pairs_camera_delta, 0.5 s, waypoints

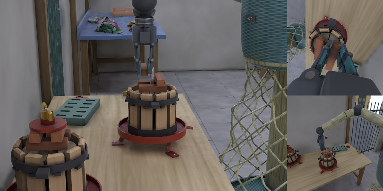R 2 -98 1477, 0 96 29, -100 2 -6, 25. Base. Camera 1363, 0 -96 -29

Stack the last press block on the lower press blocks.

position x=+1 y=+13 z=+4 rotation rx=-0.2 ry=-0.4 rz=+0.3 grip=-25 | base forward=+0 left=+0 turn_left=+0.0
